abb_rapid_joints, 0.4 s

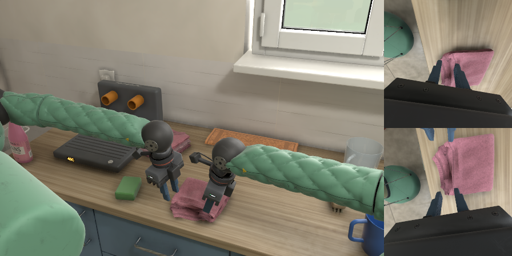R joints 112 47 -104 126 -80 64 -18, 626 -78 73, 13 31 -94, 99 7 16, 30. L joints 110 39 -100 123 -84 79 159, 630 49 71, 14 -7 -99, 96 -24 16, 30. Torso joints 512. Camera -114 -372 744, 80 37 -47, 41 -91 -2
T_ROB_R: MoveAbsJ [112.4,47.3,-104.0,126.4,-80.0,64.1,-18.0], vmax, fine, tool0;
T_ROB_R: g_MoveTo 29.6;
T_ROB_L: MoveAbsJ [109.8,38.8,-99.9,123.5,-83.9,78.7,159.5], vmax, fine, tool0;
T_ROB_L: g_MoveTo 30.0;
Set_torso [511.7];

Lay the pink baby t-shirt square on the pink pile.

T_ROB_R: MoveAbsJ [112.5,47.5,-104.0,126.8,-81.2,63.7,-17.5], vmax, fine, tool0;
T_ROB_R: g_MoveTo 32.6;
T_ROB_L: MoveAbsJ [109.6,38.8,-100.0,123.2,-83.6,78.8,159.2], vmax, fine, tool0;
T_ROB_L: g_MoveTo 33.0;
